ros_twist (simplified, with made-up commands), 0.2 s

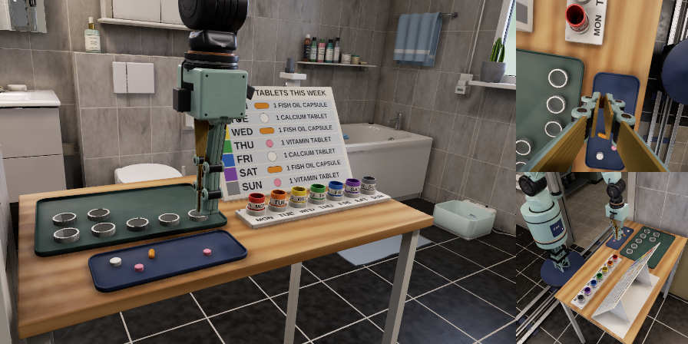R 655 90 86, 1 0 -100, -100 3 -1, 8. Camera 52 356 356, 81 -50 -30, -51 -86 6

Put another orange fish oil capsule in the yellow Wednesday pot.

twist: {linear: {x: 0.051, y: -0.208, z: 0.036}, angular: {x: 0.00, y: 0.00, z: 0.00}}
gripper: {position: 0.006}
